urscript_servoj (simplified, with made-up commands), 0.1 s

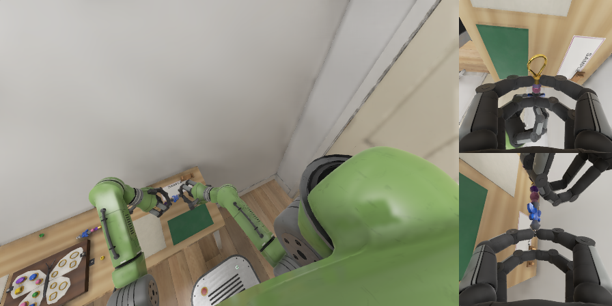R joints -8 -48 58 81 59 -50 -22, 491 -15 126, 67 59 -46, 54 5 84, 2, tips 19 -9 131, 18 9 130, -18 5 129, -18 -5 130. L joints -3 -5 36 87 89 -148 -103, 474 67 135, 1 -44 -90, 100 3 0, 5, tips 20 12 132, 18 -10 131, -18 -5 130, -18 6 130. Torso joints 777. Base. Camera 98 -39 800, 56 -32 -76, -50 -87 0
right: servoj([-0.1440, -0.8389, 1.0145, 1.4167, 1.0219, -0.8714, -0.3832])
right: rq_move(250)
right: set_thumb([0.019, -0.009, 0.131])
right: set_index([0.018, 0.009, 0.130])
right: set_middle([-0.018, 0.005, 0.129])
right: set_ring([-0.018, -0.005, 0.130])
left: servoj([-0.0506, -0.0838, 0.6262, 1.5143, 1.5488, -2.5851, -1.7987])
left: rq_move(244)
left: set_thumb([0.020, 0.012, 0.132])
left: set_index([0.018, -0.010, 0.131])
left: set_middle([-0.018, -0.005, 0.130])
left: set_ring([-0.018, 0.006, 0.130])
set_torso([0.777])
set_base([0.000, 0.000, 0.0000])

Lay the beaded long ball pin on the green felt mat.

right: servoj([-0.1391, -0.8253, 1.2048, 1.2944, 0.9452, -1.1918, 0.0306])
right: rq_move(255)
right: set_thumb([0.018, 0.006, 0.120])
right: set_index([0.018, -0.013, 0.115])
right: set_middle([-0.018, -0.014, 0.115])
right: set_ring([-0.018, 0.015, 0.114])
left: servoj([-0.0518, -0.0845, 0.6252, 1.5167, 1.5477, -2.5829, -1.7999])
left: rq_move(255)
left: set_thumb([0.019, -0.003, 0.121])
left: set_index([0.016, 0.010, 0.117])
left: set_middle([-0.018, 0.013, 0.117])
left: set_ring([-0.018, -0.012, 0.117])
